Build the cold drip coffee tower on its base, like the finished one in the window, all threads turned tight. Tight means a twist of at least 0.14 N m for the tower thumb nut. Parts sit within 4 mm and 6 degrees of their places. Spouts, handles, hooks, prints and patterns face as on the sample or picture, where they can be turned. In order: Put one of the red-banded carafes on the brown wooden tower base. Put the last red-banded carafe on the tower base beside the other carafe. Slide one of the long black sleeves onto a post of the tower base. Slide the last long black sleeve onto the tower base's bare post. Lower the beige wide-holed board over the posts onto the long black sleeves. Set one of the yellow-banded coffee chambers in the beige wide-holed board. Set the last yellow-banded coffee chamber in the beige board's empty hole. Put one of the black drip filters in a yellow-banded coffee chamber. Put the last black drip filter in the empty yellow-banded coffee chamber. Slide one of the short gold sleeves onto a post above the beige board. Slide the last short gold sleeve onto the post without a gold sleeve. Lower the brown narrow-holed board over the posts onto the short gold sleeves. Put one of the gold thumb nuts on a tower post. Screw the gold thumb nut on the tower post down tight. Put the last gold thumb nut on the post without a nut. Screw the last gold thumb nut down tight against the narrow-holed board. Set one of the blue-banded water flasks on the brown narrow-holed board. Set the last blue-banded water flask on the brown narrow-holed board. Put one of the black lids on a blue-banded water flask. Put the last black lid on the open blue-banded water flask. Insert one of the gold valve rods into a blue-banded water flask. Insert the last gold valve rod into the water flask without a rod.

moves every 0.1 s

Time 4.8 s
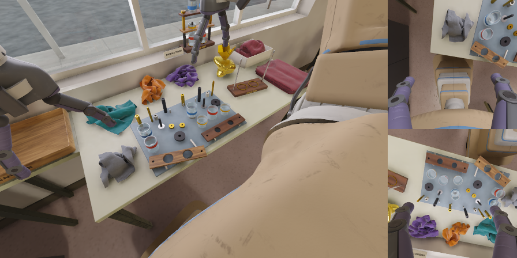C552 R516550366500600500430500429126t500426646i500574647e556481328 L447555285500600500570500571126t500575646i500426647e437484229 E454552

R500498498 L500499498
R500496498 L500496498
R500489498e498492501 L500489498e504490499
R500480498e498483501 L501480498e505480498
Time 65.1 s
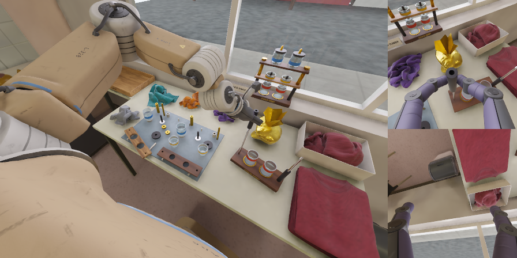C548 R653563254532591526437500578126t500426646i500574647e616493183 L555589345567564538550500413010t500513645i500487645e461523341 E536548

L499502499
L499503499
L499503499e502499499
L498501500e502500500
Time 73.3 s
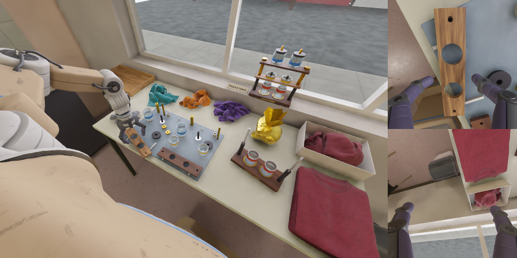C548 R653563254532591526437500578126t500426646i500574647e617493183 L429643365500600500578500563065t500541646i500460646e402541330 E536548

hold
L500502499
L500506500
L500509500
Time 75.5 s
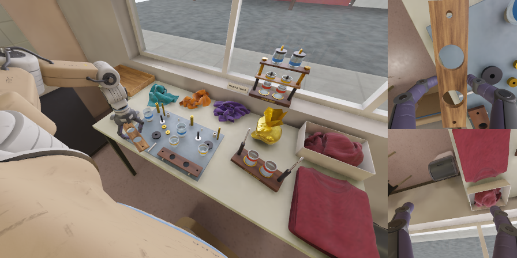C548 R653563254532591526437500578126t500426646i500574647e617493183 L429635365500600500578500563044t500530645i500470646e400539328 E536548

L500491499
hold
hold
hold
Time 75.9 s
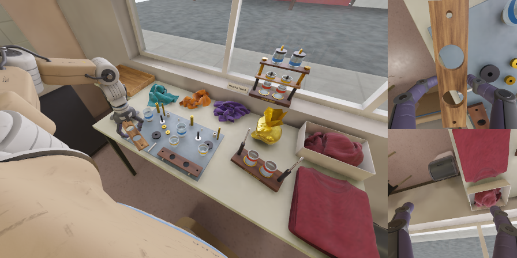C548 R653563254532591526437500578126t500426646i500574647e617493183 L429633365500600500578500563044t500530645i500470646e399538328 E536548

B502497500
B509486500
B518473500
B525461500
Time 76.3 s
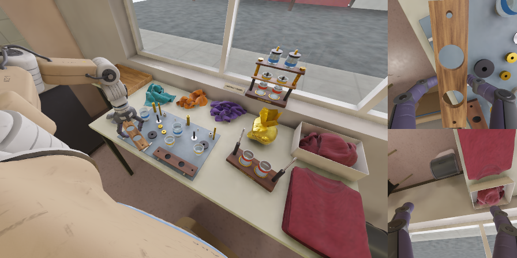C548 R654562254532591526437500578126t500426646i500574647e617493183 L431633365500600500578500563044t500530645i500470646e399538328 E536548

B527457500
B527458500
B521467500
B514479500
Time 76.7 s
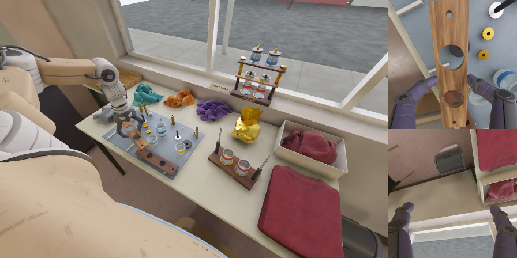C548 R652563254531591526437499578126t500426646i500574647e614493183 L428633365499600500578501563044t500530645i500470646e396538328 E536548

hold
hold
hold
hold
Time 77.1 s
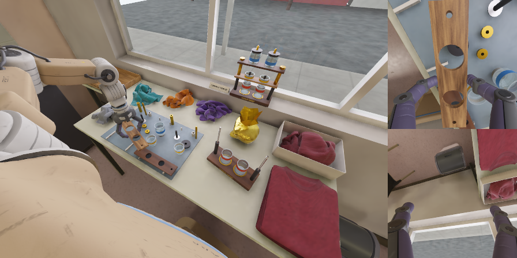C548 R653562254532591526437500578126t500426646i500574647e618493183 L429633365500600500578500563044t500530645i500470646e400539328 E536548

hold
hold
hold
hold
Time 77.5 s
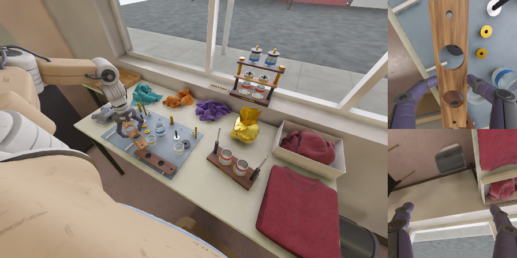C548 R653563254532591526437500578126t500426646i500574647e617493183 L429633365500600500578500563044t500530645i500470646e399538328 E536548

L505496497
L511494496
L519492493500499500500
L526489490
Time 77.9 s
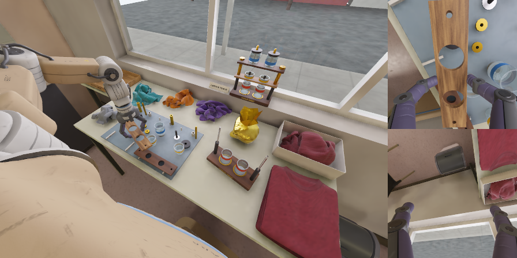C548 R653563254532591526437500578126t500426646i500574647e617493183 L435631363500600500577500564044t500530645i500470646e400538329 E536548

L534486487500499500500
L542483484500498500500
L548481482
L551480481499498500500e532487519
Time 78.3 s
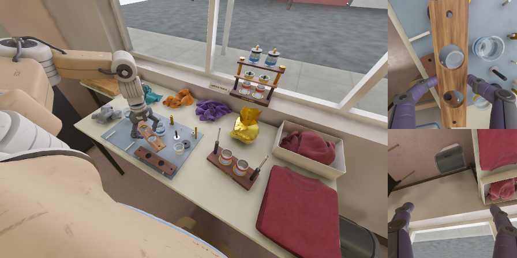C548 R653563254532591526437500578126t500426646i500574647e617493183 L453625357500600500576500565044t500530645i500470646e407536334 E536548

L551480481499498500500e537483519
L552479481500498500500e543477517
L551480481500498500500e544478515
L552479481499498500500e548476512
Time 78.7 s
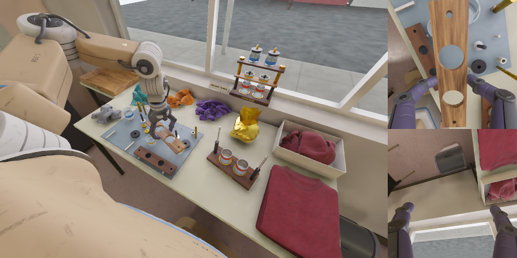C548 R653563254532591526437500578126t500426646i500574647e617494183 L474617349499600500574500568044t500530645i500470646e424528340 E536548

L553479481499498499500e549479508
L551481481499497500500e551479503
L551480481e552477498
L552479481500498499500
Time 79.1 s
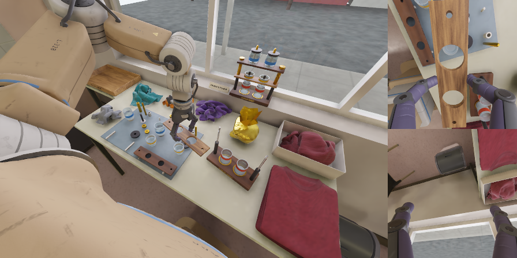C548 R653563254532591526437500578126t500426646i500574647e617493183 L496609341499600500572501570044t500530645i500470646e445518342 E536548

L552480482500498499500
L550481483500498499500
L550481482500498500500e549486484
L546482483500498500500e546484480
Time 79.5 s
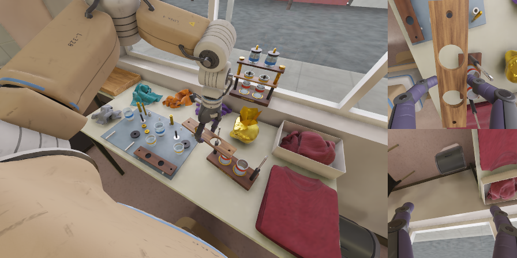C548 R653563254532591526437500578126t500426646i500574647e616493183 L517601334499600500569501572044t500530645i500470646e465513337 E536548

L539485485500498499500e538488481
L530489489
L521492492
L513494495
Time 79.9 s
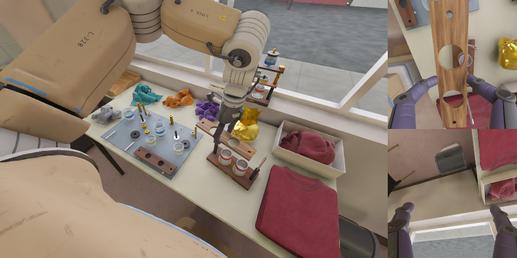C548 R653563254532591526437500578126t500426646i500574647e616493183 L529597330499600499568501573044t500530645i500470646e477509331 E536548

L506497497
hold
hold
hold
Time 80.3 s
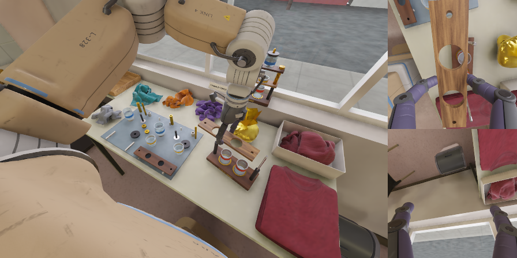C548 R653563254532591526437500578126t500426646i500574647e616493183 L530597329500600500568501573044t500530645i500470646e479509330 E536548

hold
hold
L497499500500499500500
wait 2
L498498500
hold
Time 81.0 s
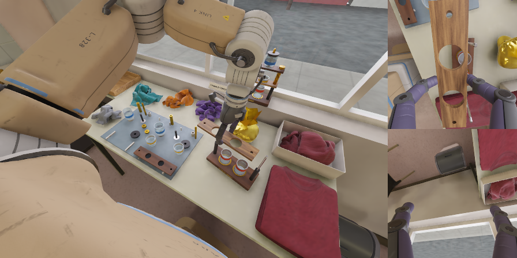C548 R653563254532591526437500578126t500426646i500574647e616493183 L530597329499600499568501574044t500530645i500470646e478509330 E536548

L499499500
L505500500
L511501500
L518502500
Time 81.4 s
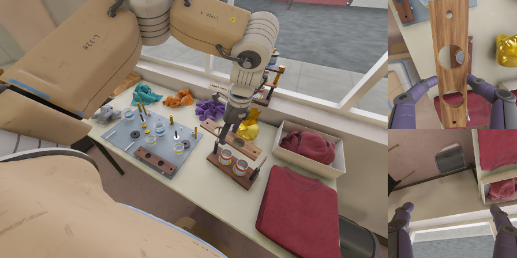C548 R653563254532591526437500578126t500426646i500574647e616493183 L534598330499600499568501574044t500530645i500470646e481510329 E536548

L522503501
L522504501
L520504501
L515503501501501499500
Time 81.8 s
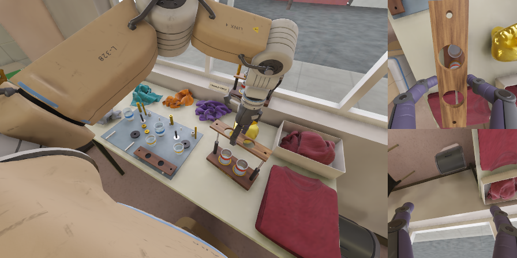C548 R652563254532591526437500578126t500426646i500574647e616493183 L543600330499600499568501573044t500530645i500470646e490513324 E536548

L510503500
L503503500
L499502500
L498502500
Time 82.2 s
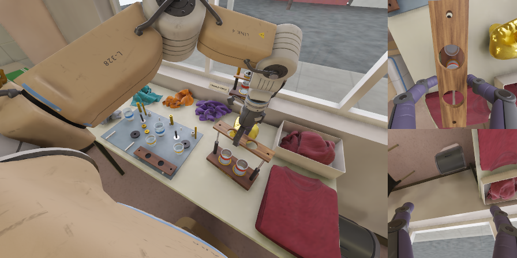C548 R652563254532591526437500578126t500426646i500574647e616493183 L545602330500600500568500573044t500530645i500470646e493514322 E536548

L498502499
L498503499
L498502499
L498501499
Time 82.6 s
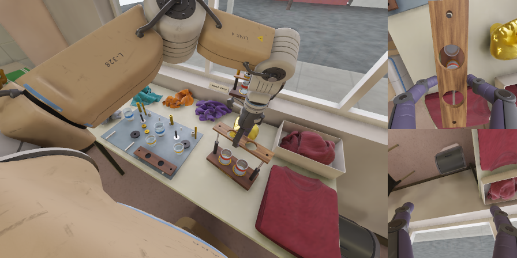C548 R652563254532591526437500578126t500426646i500574647e616493183 L545603330500600500568500573044t500530645i500470646e493515322 E536548

hold
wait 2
L499500499
L499502499
L498505499
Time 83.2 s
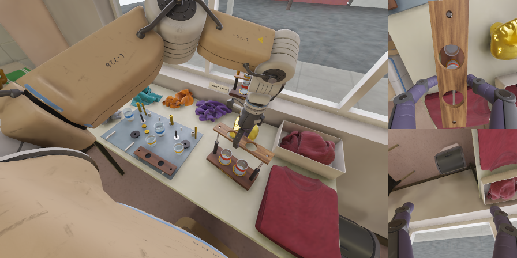C548 R652563254532591526437500578126t500426646i500574647e616493183 L545604330500600500568500573044t500530645i500470646e493516322 E536548

L498507500
L498506500
L498504500
hold
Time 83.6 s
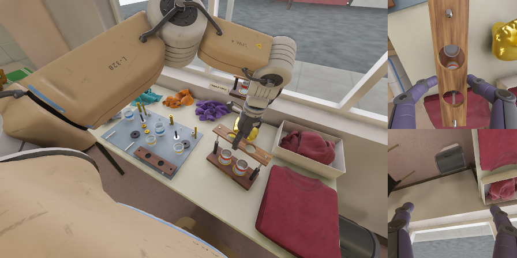C548 R652563254532591526437500578126t500426646i500574647e616493183 L545607330500600500568500573044t500530645i500470646e493518323 E536548

hold
hold
L498504499
L498512499
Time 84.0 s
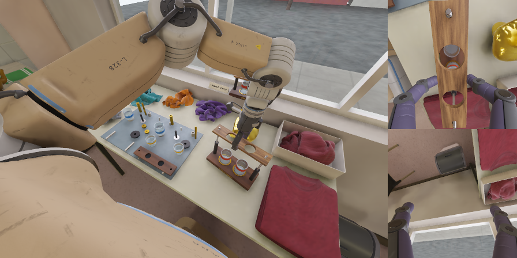C548 R652563254532591526437500578126t500426646i500574647e616493183 L545608330500600500568500573044t500530645i500470646e493518323 E536548

L498520499
L499526499
L498530499
L498529500
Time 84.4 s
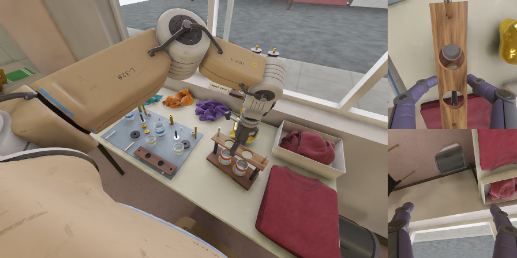C548 R652563254532591526437500578126t500426646i500574647e616493183 L545619330500600500568501573044t500530645i500470646e495526324 E536548

L498522499
L498516499
L498508499
L498503500
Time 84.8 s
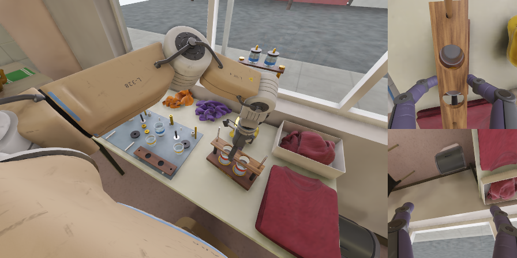C548 R652563254532591526437500578126t500426646i500574647e616493183 L545626330500600500568500573044t500530645i500470646e496531324 E536548

hold
L499499499
hold
hold
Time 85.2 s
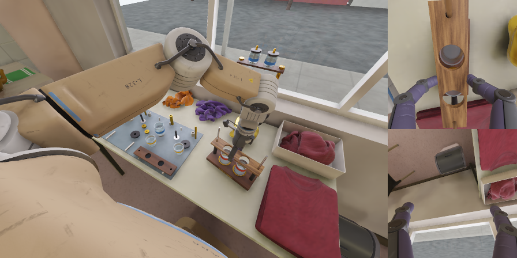C548 R652563254532591526437500578126t500426646i500574647e616493183 L545627330500600500568500573044t500530645i500470646e496531324 E536548

Lt500483495i500524493
L498499500t500494499i500508499
Lt500501500i500499500
Lt500503500i500497500
Lt500505500i500496500
Lt500507500i500494500
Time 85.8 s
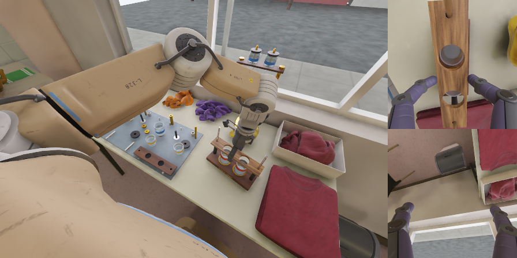C548 R652563254532591526437500578126t500426646i500574647e616493183 L545627330500600500568500573052t500535645i500466646e496531324 E536548

hold
hold
L498497499t500501501
L498492500
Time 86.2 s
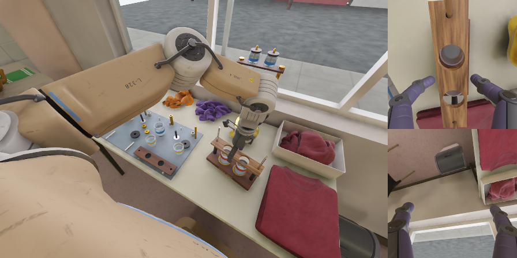C548 R652563254532591526437500578126t500426646i500574647e616493183 L545626330500600500568500573061t500539646i500462646e496531324 E536548

L496485502501501500500t500501501i500498501
L490478508501503501500
L482474515501505501500t500501500i500498500
L471479525502509502500
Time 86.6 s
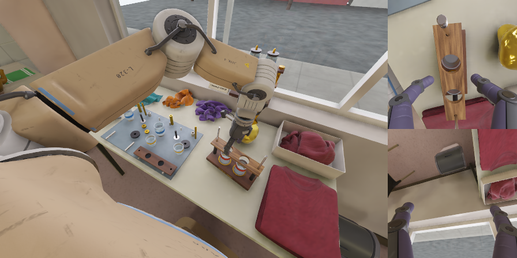C548 R652563254532591526437500578126t500426646i500574647e616493183 L540618335499600502572499569063t500540646i500460647e492525326 E536548

L461488531503512503500
L456496533504514503500
L453501532504515503500
L451505529504515503500e466502519
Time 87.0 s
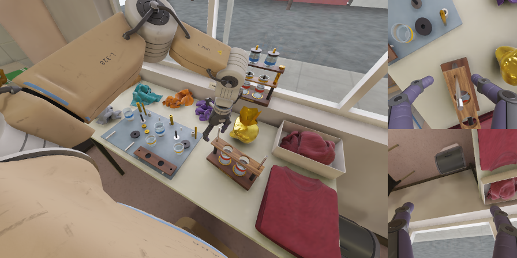C548 R653563254532591526437500578126t500426646i500574647e616493183 L522617349496600508585499553064t500540646i500460646e480520333 E536548

L450507526504515503500e463508519
L448509523505515503500e460507517
L448510520505515503500e459507514
L446511517505515502500e453512513
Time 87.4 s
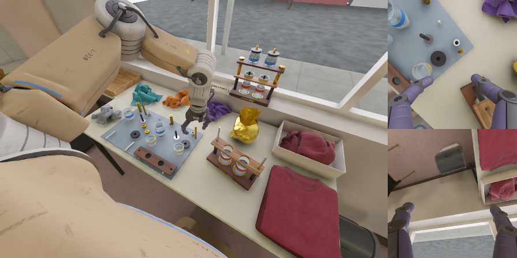C548 R653563254532591526437500578126t500426646i500574647e616493183 L501621359495599516594500533064t500540646i500460646e462522341 E536548

L445512515505515502500e446516511
L444512511505515501500e445518506
L445511508505516501500e444518501
L443512504506517501500e437520495
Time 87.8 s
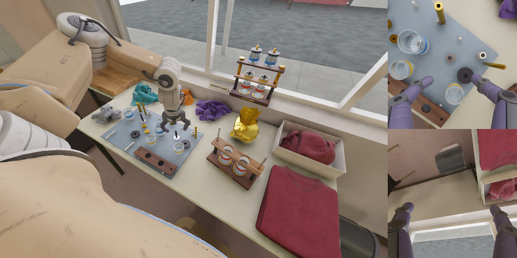C548 R653563254532591526437500578126t500426646i500574647e617493183 L479626363498597523599500511064t500540646i500460646e438529344 E536548

L444511502506516501500e437518488
L446512498505515500500e436519481
L451511496505515500500e440516476
L458509494505513500500e450513473
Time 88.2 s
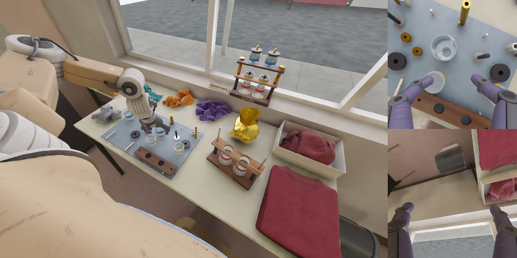C548 R653563254532591526437500578126t500426646i500574647e617493183 L458632363504595531599500489064t500540646i500460646e412536336 E536548

R500499499 L466507494504510500500
L477505495503507500500
L485503496502505500500
L492501497
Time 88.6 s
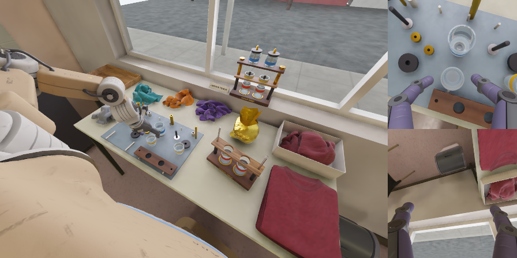C548 R653563254532591526437500578126t500426646i500574647e617493183 L449634362507594534598500479064t500540646i500460646e399539328 E536548

hold
hold
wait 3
L502499498
hold
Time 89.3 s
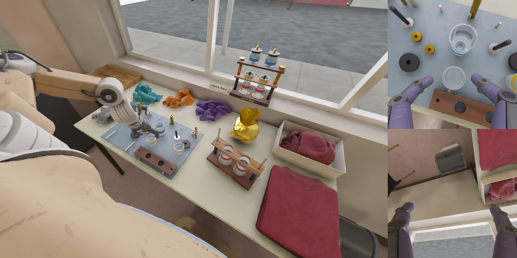C548 R653563254532591526437500578126t500426646i500574647e617493183 L449634362507594534598500479064t500540646i500460646e398539327 E536548

hold
hold
L500503499
L500508500
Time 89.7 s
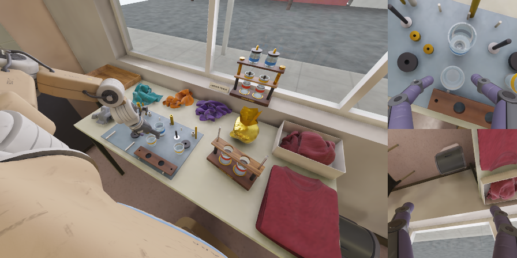C548 R653563254532591526437500578126t500426646i500574647e617493183 L449635361507594534598500479064t500540646i500460646e399540327 E536548

L500512500
L500514499t500494500i500506500
L499513499t500488500i500512500
L499509499t500488500i500512500
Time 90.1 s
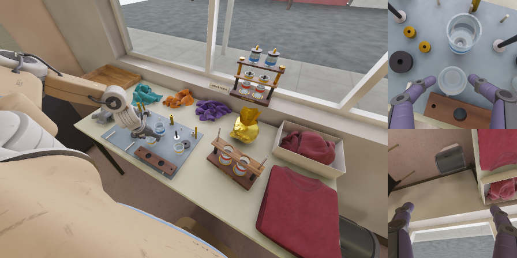C548 R653563254532591526437500578126t500426646i500574647e617493183 L449641362507594533598500479050t500533646i500467646e401541329 E536548

L499504499t500499500i500501500
Lt500496499i500506499
Lt500489497i500516496
L500499499t500480494i500527492
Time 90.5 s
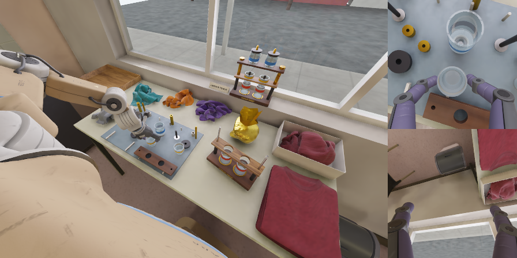C548 R653563254532591526437500578126t500426646i500574647e617493183 L449642362507594534598500479043t500530646i500470646e401541329 E536548

hold
Lt500481495i500526492
L500498499t500482495
L500493499
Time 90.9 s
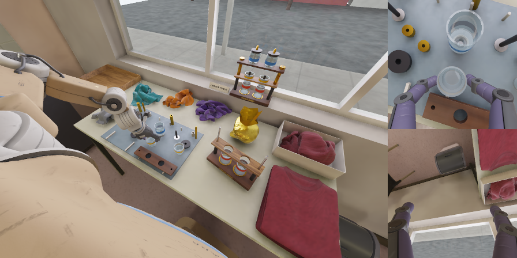C548 R653563254532591526437500578126t500426646i500574647e617493183 L449642361507594534598500479042t500529646i500470646e401541329 E536548

L501487499500501500500i500527492
L504479497500502500500
L509473496500503500500
L520468492500507500500
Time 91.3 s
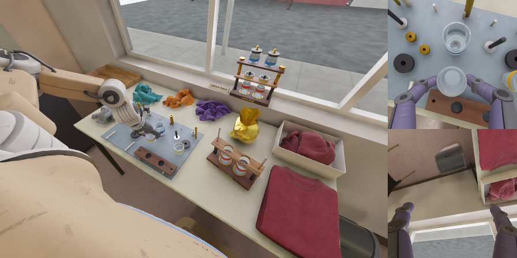C548 R653563254532591526437500578126t500426646i500574647e617493183 L452633360508594533597500476042t500529646i500470646e399540328 E536548

L530467488500511500500
L540470485500514500500
L547475483500516500500
L550478481500517501500
